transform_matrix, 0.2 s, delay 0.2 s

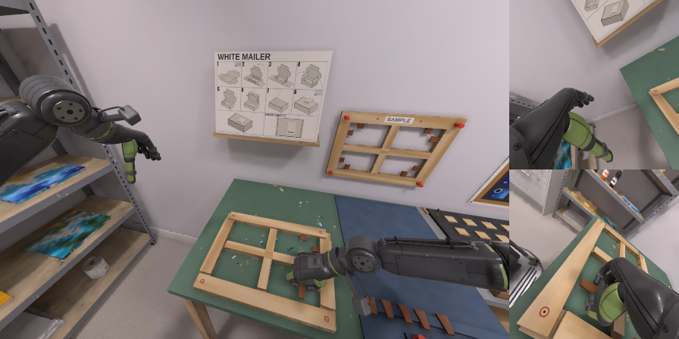R 355 -125 16, -1 5 -100, 21 98 4, 9, tips 18 30 107, 18 62 109, 6 45 63, -10 42 56, -22 42 50. L 502 331 337, 1 0 -100, -100 0 -1, 96, tips 15 12 123, 21 -106 124, 4 -106 125, -13 -107 122, -28 -104 102. Base. Camera 112 5 589, 84 4 -54, 5 -100 0
right matrix: -0.978 0.206 -0.014 0.355 0.205 0.978 0.046 -0.125 0.024 0.042 -0.999 0.016; gripper: 0.009; thumb: 0.018 0.030 0.107; index: 0.018 0.062 0.109; middle: 0.006 0.045 0.063; ring: -0.010 0.042 0.056; little: -0.022 0.042 0.050
left matrix: -0.003 -1.000 0.010 0.502 -1.000 0.003 0.000 0.331 0.000 -0.010 -1.000 0.337; gripper: 0.096; thumb: 0.015 0.012 0.123; index: 0.021 -0.106 0.124; middle: 0.004 -0.106 0.125; ring: -0.013 -0.107 0.122; little: -0.028 -0.104 0.102
base: 0.000 0.000 0.000

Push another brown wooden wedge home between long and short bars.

right matrix: -0.982 0.190 -0.012 0.353 0.189 0.979 0.078 -0.125 0.026 0.074 -0.997 0.012; gripper: 0.000; thumb: 0.018 0.037 0.103; index: 0.020 0.054 0.105
